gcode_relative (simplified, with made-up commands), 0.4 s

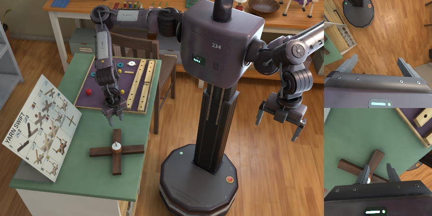R 369 -323 928, 0 0 -100, -96 28 0, 46. L 330 359 1291, 0 0 -100, 0 100 0, 110. Base. Camera 1098 418 2084, -58 -38 -72, -56 83 1

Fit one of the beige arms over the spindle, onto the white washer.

T1 G91 G1 X-81.7 Y-40.8 Z-9.8 A0.1 B-0.1 C-12.1 S41.5
